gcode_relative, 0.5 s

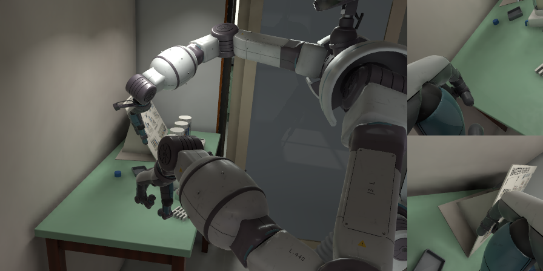R 767 -214 171, -18 -14 -97, 56 -83 1, 56, tips 21 6 153, 21 111 155, 9 54 93. L 562 251 133, 0 0 -100, -85 53 0, 18, tips 24 -31 133, 25 -86 136, 9 -54 93. Base. Camera 315 1028 663, 15 -93 -34, -98 -18 6

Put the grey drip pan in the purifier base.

T1 G91 G1 X7.9 Y7.7 Z-98.8 A-2.5 B3.2 C0.8 S56.5
T2 G91 G1 X0.0 Y0.0 Z0.0 A0.0 B0.0 C0.0 S18.3
